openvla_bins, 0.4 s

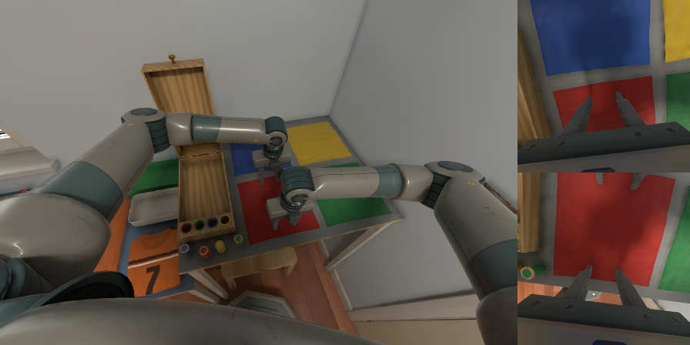R 87 176 673, -1 57 82, 97 -18 14, 56. L 44 28 786, -1 57 82, 97 -18 14, 56. Base. Head 10 52. Camera 675, 0 -61 -79

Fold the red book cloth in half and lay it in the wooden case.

128 130 130 128 128 128 112 128 131 130 128 128 128 112 128 128 128 128 128
